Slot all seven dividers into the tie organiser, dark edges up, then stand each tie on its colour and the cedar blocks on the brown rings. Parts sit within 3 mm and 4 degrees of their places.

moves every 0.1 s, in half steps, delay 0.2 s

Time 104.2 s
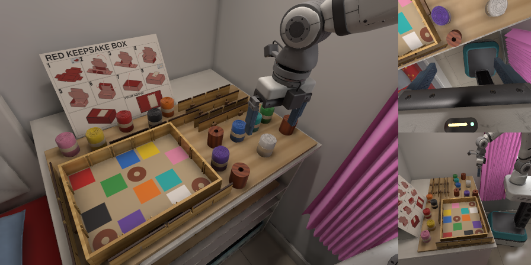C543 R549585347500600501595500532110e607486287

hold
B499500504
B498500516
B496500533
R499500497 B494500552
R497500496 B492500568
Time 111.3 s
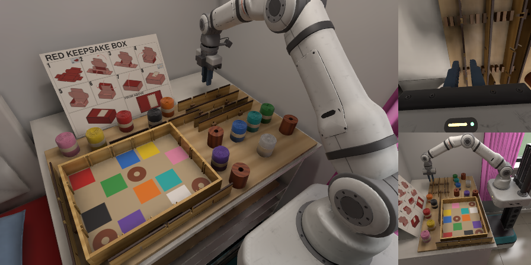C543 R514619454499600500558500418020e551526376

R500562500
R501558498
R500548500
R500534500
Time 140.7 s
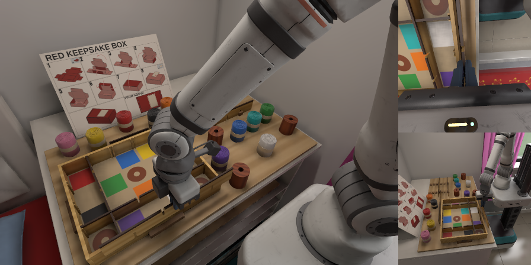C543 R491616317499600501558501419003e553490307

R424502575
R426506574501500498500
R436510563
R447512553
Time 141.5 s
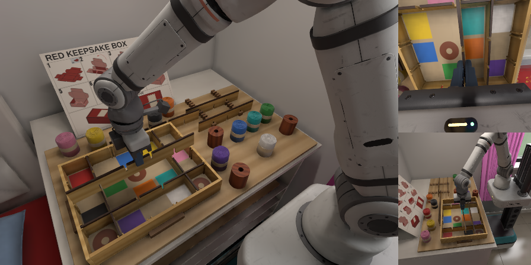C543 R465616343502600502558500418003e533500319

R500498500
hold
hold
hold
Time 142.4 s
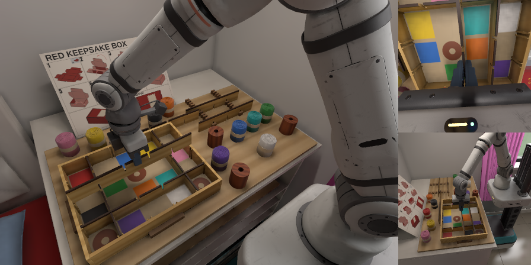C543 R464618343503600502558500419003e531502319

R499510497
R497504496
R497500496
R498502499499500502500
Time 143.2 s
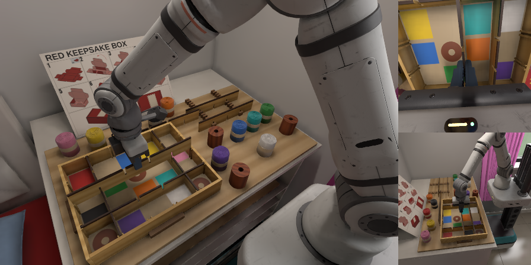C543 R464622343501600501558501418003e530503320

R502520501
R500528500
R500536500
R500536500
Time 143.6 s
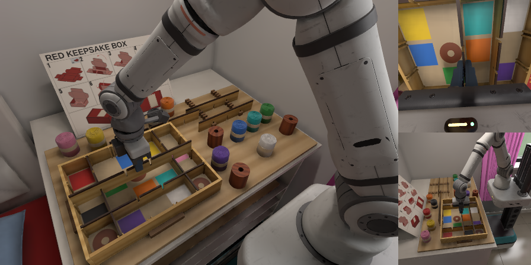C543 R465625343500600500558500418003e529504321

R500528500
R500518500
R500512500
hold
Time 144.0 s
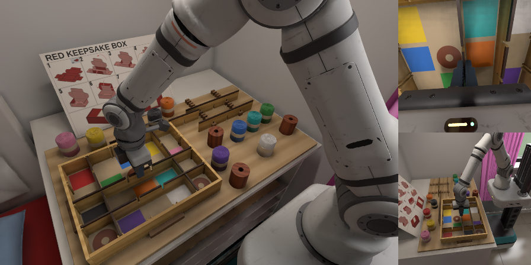C543 R464632343500600500558500418003e525507322

hold
R500504500500500500517
R500500500
R500498500
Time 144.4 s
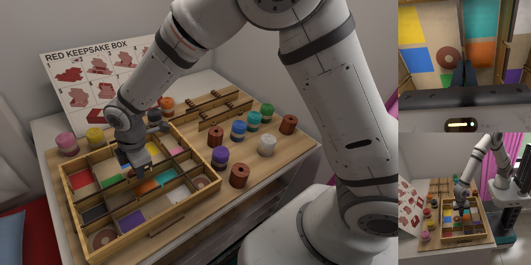C543 R464633343500600500558500418003e525507322

R500492500
R502474501
R502456505
R507438524
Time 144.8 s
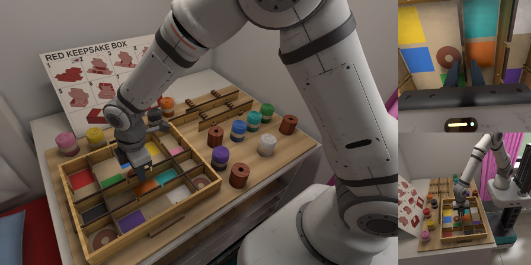C543 R464630343500600500558500418020e527506322

R512430550
R520448577
R526476596
R526494605
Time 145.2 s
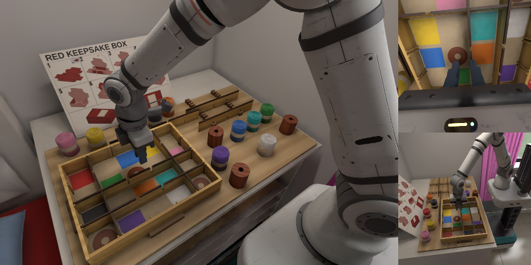C543 R467618353500600500558500418020e534501324

R527500606500500500500
R528502604
R528502604
R527502606
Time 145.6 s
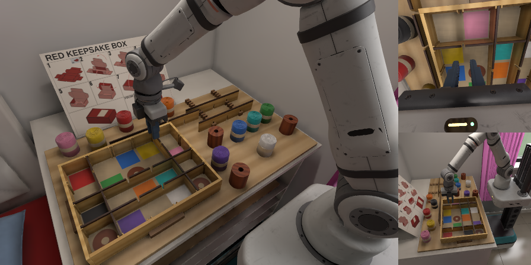C543 R474617376500600500558500418020e536504335

R526504603
R523508592
R520512577
R515512553
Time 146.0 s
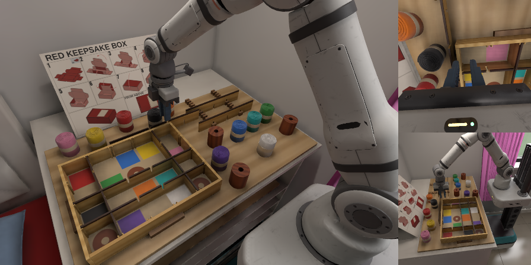C543 R479618398500600500558500418020e537508346

R508508532
R504504514
hold
hold
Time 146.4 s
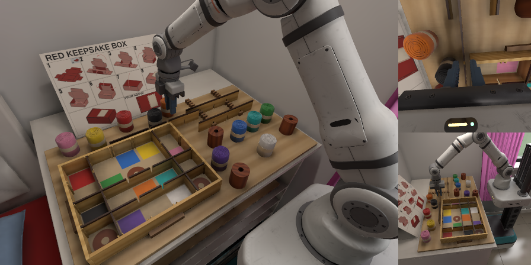C543 R482620406500600500558500418020e537511350

hold
R500514500
R500530500499502502500
R499546502
R500554500
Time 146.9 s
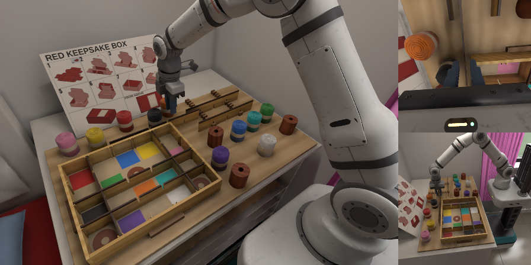C543 R482622406500600500558500418020e536513351

R500552500
R500544500
R500532500
R501522498502500501480
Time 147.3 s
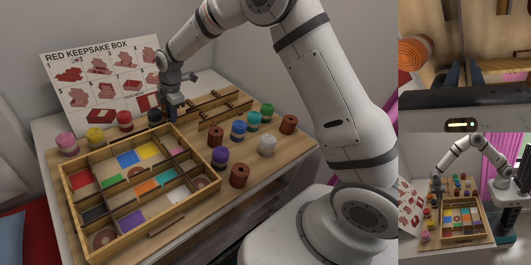C543 R482633406499600500557500418020e533518355

R501512498
R500506500
hold
R500500500
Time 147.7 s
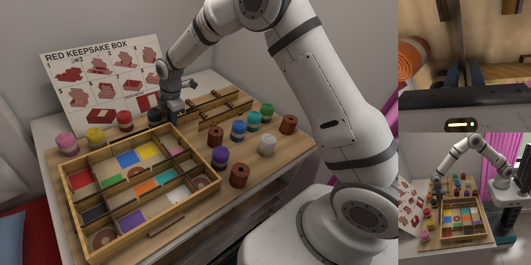C543 R482637406499600500557501418014e532519356

hold
hold
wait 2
R500480500
R501458498
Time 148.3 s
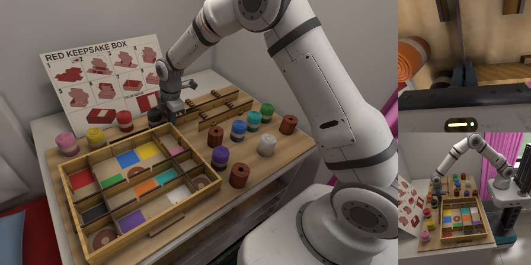C543 R482638406499600500557501418003e532519356

R499432493
R493416483
R482416461497500501500
R475430437
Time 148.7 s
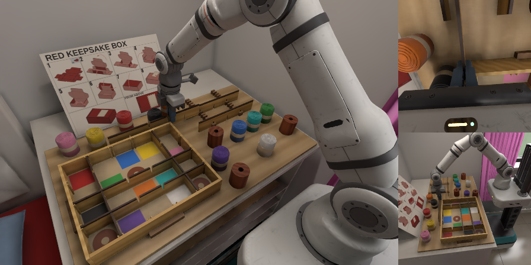C543 R481627405499600501557501418003e536513351

R468458417497498501500
R463482405
R460502401499500502500
R462510402
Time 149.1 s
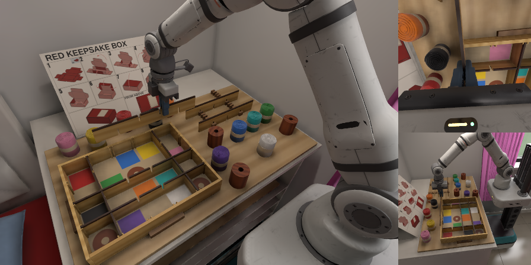C543 R475615391498600499558500418003e537506340

R467516414496500503500
R472520430
R482520454
R489514474
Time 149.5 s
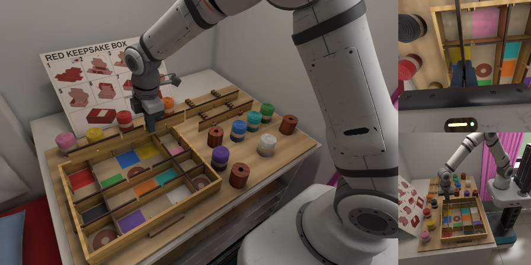C543 R467617371497600498558500418003e533505332

R498508487
hold
R500500500
hold
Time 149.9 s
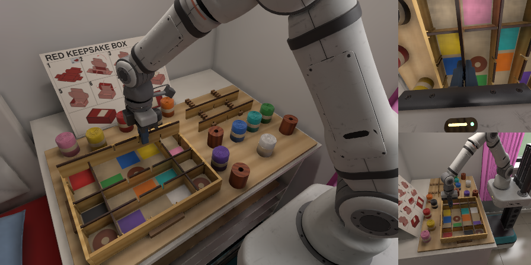C543 R465620366497600498558500418003e532505331

hold
R499506502501500503500
R501514503
R502518501
R500516500
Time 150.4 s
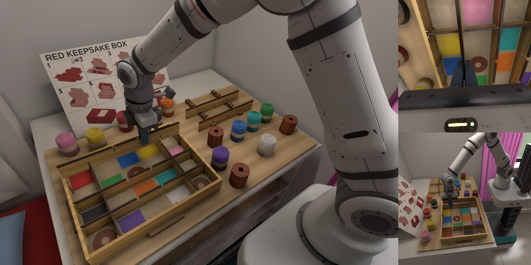C543 R465622366495600498558501418003e531506332

R500512500
R502508501
R503506504
R503502504
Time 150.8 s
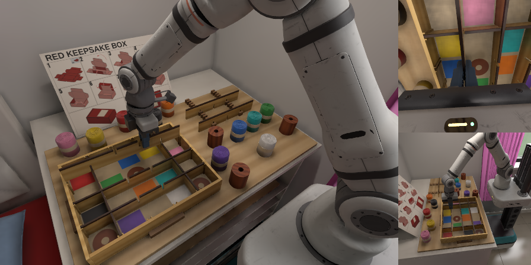C543 R465625366496600498558501418003e530507332

R504502502501498498500
R502504501502498496500
R502506501
R500506500504500497500
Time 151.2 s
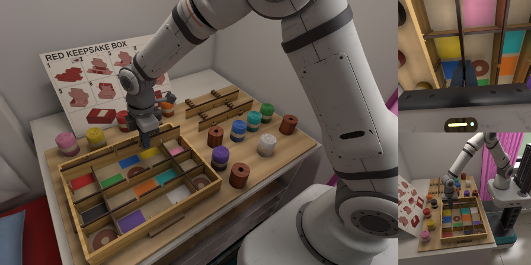C543 R465625366497600499558501418003e530507333

R500514500
R500522500
R499530502
R500534500
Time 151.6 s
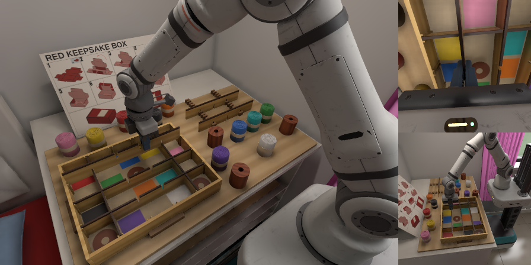C543 R465628366498600500558501418003e528509333

R500534500
R500530500
R500520500
R500510500
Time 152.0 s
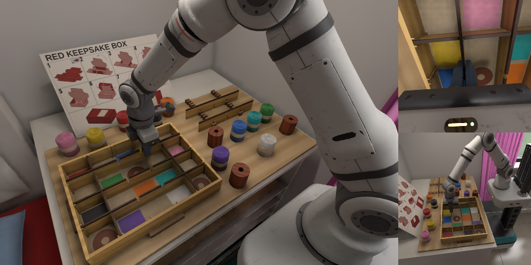C543 R465636366498600500558501418003e525512334

hold
hold
R500502500500500500517
R500500500
R500496500
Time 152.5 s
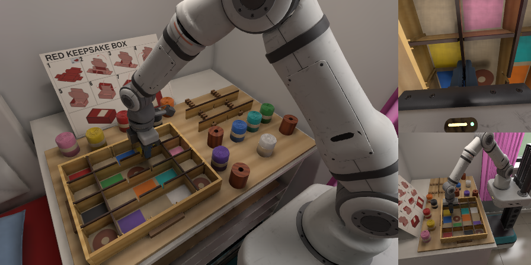C543 R465636366498600500558501418003e524512335

R500490500
R500476500
R501458503
R510432510
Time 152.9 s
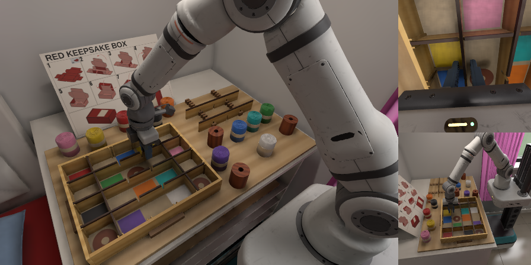C543 R465634366498600500558501418020e525511334

R525418520
R545426538498498499500
R562448554
R574472565
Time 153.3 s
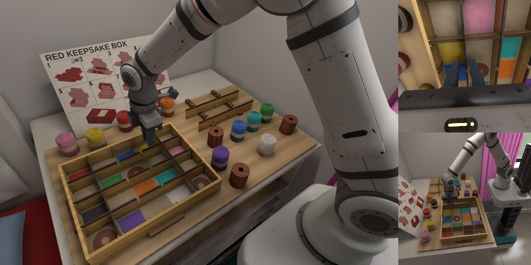C543 R471619371498600500558501419020e535504333

R580488566
R579498568
R579500568
R579500568
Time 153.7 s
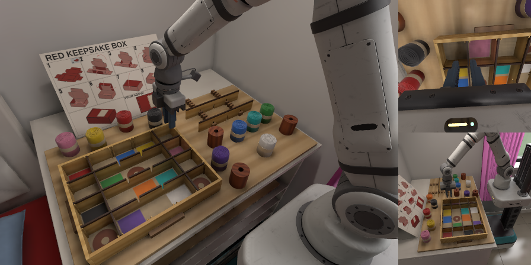C543 R487615385498600499558500419020e544500337

R579500568
R579502568
R578506567
R571508558
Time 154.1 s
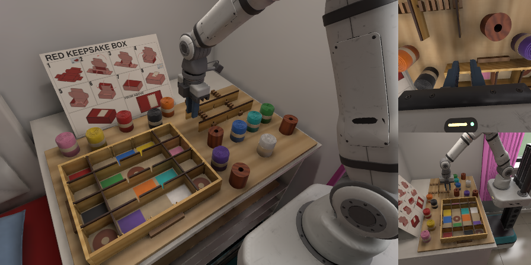C543 R505615399499600499558500419020e552499343

R558510549
R538510534
R524508519
R511504508
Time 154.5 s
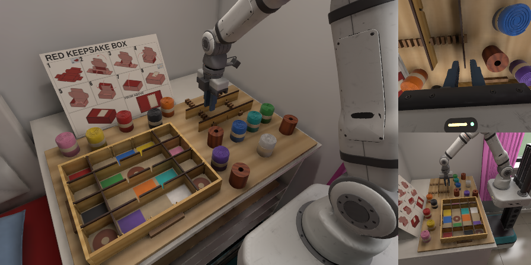C543 R518617410499600499558500419020e557501349

hold
R500500500501500498500
hold
hold
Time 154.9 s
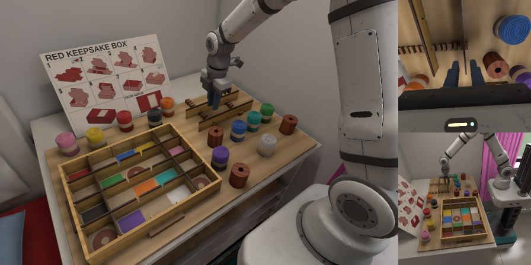C543 R519618411499600500558500419020e557501349

R511506508
R525514518
R542526532
R553536540
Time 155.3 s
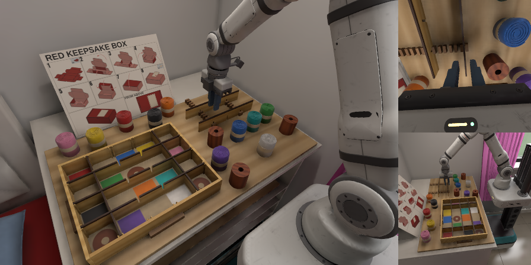C543 R522620413500600500558500419020e557502351

R547546535
R532550524
R517550511502500501500
R507544504
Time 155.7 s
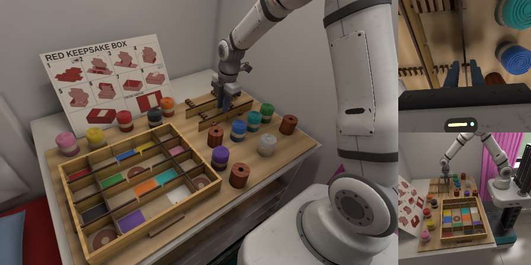C543 R531629420499600500558500419020e559506359

R501534498
R499524497500500500480
R500512500
R500506500
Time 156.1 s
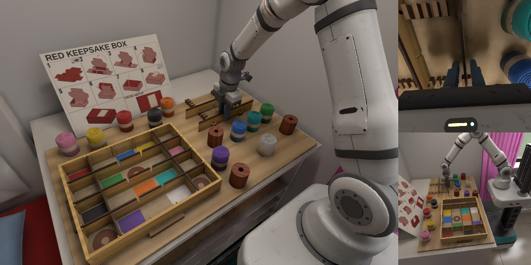C543 R532637420499600500558501419020e558510363

R500502500
hold
hold
hold
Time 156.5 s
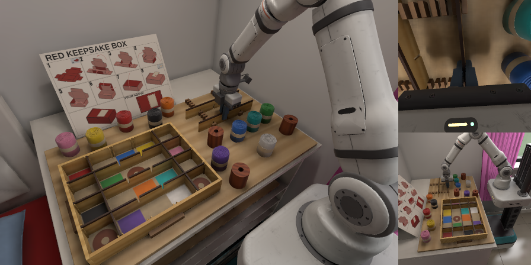C543 R532638420499600500558501419003e558510363

hold
R500480500
R500458500501498498500
R497438496501486498500
R491428491500470500500
R485430478500464500500
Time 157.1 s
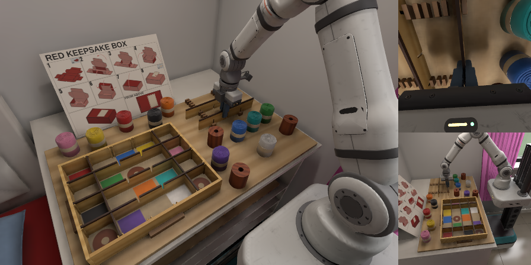C543 R532632420500600500559500419003e560507359

R479438468500464500500
R469454456501462498500
R460468447501462498500
R452482433500462500500
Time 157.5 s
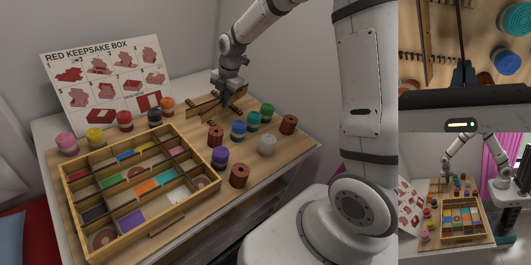C543 R528618415500600501578501438003e561500349

R445492425500462500500
R442498421500462500500
R441500420500462500500
R441498420502462501500
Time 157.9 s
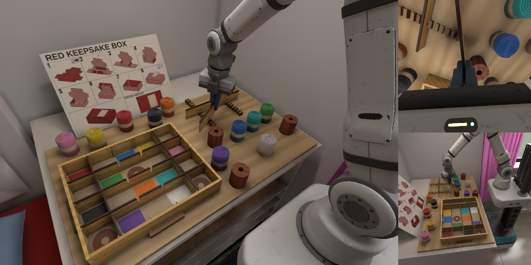C543 R517614400500600502593500463003e557496340

R442500419502462501500
R442500419500462500500
R441500420500464500500
R441500420499464502500
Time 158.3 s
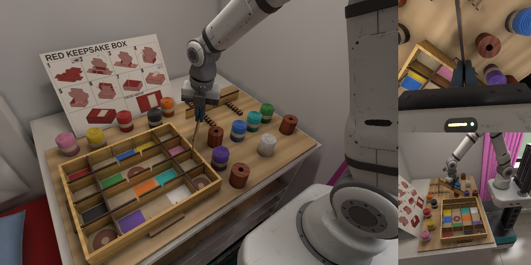C543 R504614383500600503600500491003e553494332

R442500419499462502500
R443500420500462500500
R441500420500462500500
R441500420500462500500
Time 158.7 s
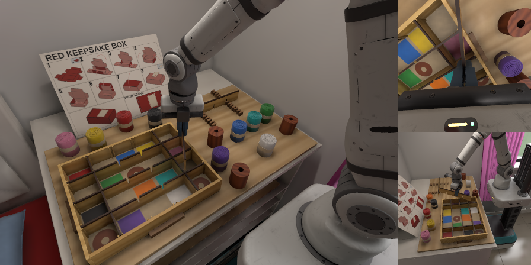C543 R491614366499600504598500520003e549494325

R444500422499462502500
R454510437501466503500
R468520458501472503500
R482524479500480500500
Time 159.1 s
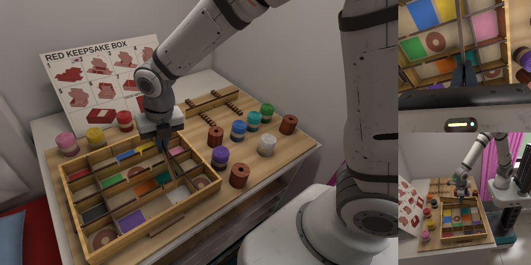C543 R478615349498600504589500546003e543495319

R493522492500488500500
R501512498
R502504501
hold
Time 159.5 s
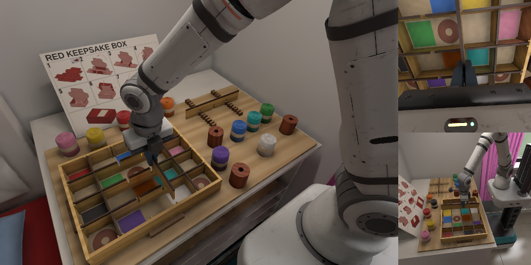C543 R475620344497600504582500558003e539497319

hold
R500508500498500499500
R501514498
R500518500
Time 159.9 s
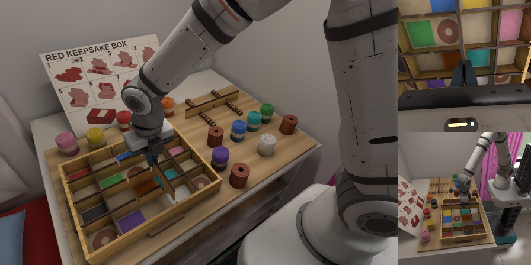C543 R475620345497600504582500558003e539497319

R501514498
R503512499
R501508498
R502504496
